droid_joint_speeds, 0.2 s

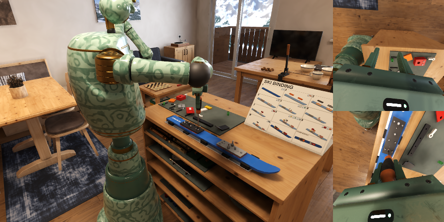R joints 88 17 -96 94 114 -99 135, 436 -32 200, 1 0 -100, 45 90 0, 29. L joints 11 122 -57 123 111 -41 -51, 210 522 183, 0 -1 -100, 94 34 0, 50. Torso joints 439. Base. Camera 141 -987 653, 11 89 -44, 99 -15 -4

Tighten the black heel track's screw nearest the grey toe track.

[-0.19, 0.03, 0.30, 0.01, 0.01, -0.32, -1.55, 0.81, 0.01, 0.01, 0.00, 0.00, 0.02, -0.01, -0.01, 0.54, -0.004, 0.000, 0.000, 0.00]
